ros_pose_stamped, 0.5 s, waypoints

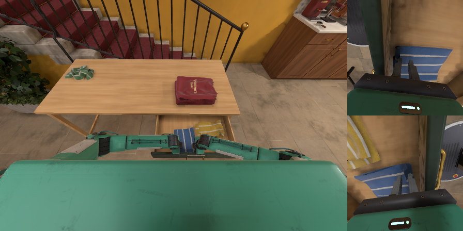R 384 -160 744, 12 11 -99, -99 -1 -13, 18. L 387 -38 748, 13 -21 -97, 99 0 14, 18. Base. Head 0 57. Camera 124 -1 1606, 54 0 -84, 0 -100 0
right_pose: {position: {x: 0.3840, y: -0.1604, z: 0.7439}, orientation: {x: -0.712, y: 0.697, z: -0.004, w: 0.084}}
right_gripper: {position: 0.0179}
left_pose: {position: {x: 0.3871, y: -0.0375, z: 0.7476}, orientation: {x: 0.707, y: 0.695, z: -0.028, w: 0.124}}
left_gripper: {position: 0.0183}
base: {forward: 0.0000, left: 0.0000, turn_left: 0.000}
head: {pan: 0.002, tilt: 1.001}

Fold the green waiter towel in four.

right_pose: {position: {x: 0.3746, y: -0.1608, z: 0.7906}, orientation: {x: -0.709, y: 0.699, z: -0.006, w: 0.087}}
right_gripper: {position: 0.0209}
left_pose: {position: {x: 0.3770, y: -0.0375, z: 0.7936}, orientation: {x: 0.708, y: 0.695, z: -0.028, w: 0.124}}
base: {forward: 0.0000, left: 0.0001, turn_left: 0.000}
head: {pan: 0.002, tilt: 0.999}
